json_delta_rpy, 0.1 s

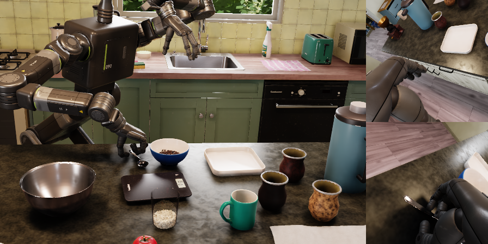R 467 -334 0, 0 0 -100, 48 88 0, 10, tips 17 29 107, 17 65 109, 6 43 73, -10 40 65, -21 39 59. L 435 -34 291, 0 0 -100, -100 0 0, 96, tips 15 12 123, 21 -106 124, 4 -106 125, -13 -107 122, -28 -104 102. Camera 1307 -1359 650, -50 79 -37, 84 55 4

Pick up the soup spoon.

{"right": {"position": {"x": 3.1, "y": -3.6, "z": 0.7}, "rotation": {"roll": 0.0, "pitch": 0.0, "yaw": 1.5}, "grip": 0.11}}
